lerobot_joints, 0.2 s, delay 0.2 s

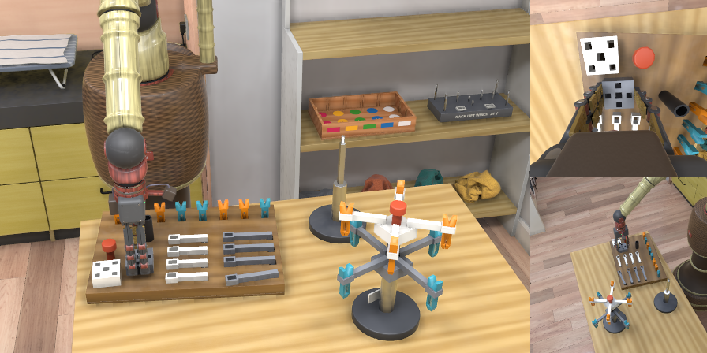R joints -3 42 23 71 0 44 89, 724 42 61, 0 0 -100, -100 -8 0, 58. Torso joints 276. Camera 1973 252 1059, -84 5 -54, 6 100 0
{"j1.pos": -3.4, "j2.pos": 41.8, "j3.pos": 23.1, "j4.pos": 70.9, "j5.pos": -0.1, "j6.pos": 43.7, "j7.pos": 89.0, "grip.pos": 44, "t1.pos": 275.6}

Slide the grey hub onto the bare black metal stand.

{"j1.pos": -5.5, "j2.pos": 37.6, "j3.pos": 22.6, "j4.pos": 73.3, "j5.pos": -0.1, "j6.pos": 46.0, "j7.pos": 91.2, "grip.pos": 38, "t1.pos": 275.7}
